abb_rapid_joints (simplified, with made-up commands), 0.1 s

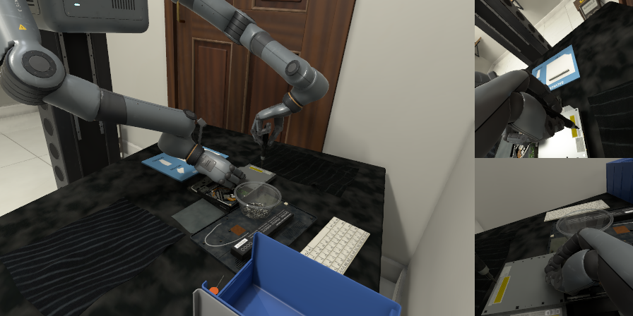R joints 35 13 -81 75 150 44 -26, 470 158 533, 25 74 -63, 95 -32 1, 0, tips 17 42 122, 24 54 125, 6 44 71, -13 41 63. L joints 41 47 -52 74 94 -101 -133, 482 276 621, -1 -6 -100, 95 32 -3, 8, tips 17 -34 123, 25 -58 124, 6 -59 124, -14 -43 56. Torso joints 526. Base. Camera 883 -468 960, -50 74 -44, 81 59 7
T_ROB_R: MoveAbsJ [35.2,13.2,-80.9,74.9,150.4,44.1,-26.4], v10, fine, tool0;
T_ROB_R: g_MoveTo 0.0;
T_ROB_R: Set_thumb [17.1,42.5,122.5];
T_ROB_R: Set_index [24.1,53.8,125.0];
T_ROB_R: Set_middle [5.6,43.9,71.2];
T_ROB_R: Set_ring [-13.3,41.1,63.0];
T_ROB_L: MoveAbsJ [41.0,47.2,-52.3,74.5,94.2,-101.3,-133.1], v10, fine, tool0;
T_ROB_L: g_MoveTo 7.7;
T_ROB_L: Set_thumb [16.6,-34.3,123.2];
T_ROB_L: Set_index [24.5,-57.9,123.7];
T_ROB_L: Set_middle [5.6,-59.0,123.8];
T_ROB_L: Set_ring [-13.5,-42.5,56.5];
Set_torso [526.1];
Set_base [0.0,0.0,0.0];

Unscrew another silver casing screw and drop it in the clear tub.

T_ROB_R: MoveAbsJ [35.2,13.1,-80.9,74.8,150.4,44.1,-26.5], v20, fine, tool0;
T_ROB_R: g_MoveTo 0.2;
T_ROB_R: Set_thumb [16.2,43.5,122.3];
T_ROB_R: Set_index [24.0,51.5,124.3];
T_ROB_R: Set_middle [5.6,43.9,71.6];
T_ROB_R: Set_ring [-13.2,41.1,62.9];
T_ROB_L: MoveAbsJ [37.5,50.0,-48.4,76.6,98.0,-95.6,-122.6], v200, fine, tool0;
T_ROB_L: g_MoveTo 0.0;
T_ROB_L: Set_thumb [22.1,-69.3,106.1];
T_ROB_L: Set_index [23.5,-39.7,115.7];
T_ROB_L: Set_middle [5.6,-39.1,112.0];
T_ROB_L: Set_ring [-13.4,-42.4,56.6];
Set_base [0.0,0.3,0.0];
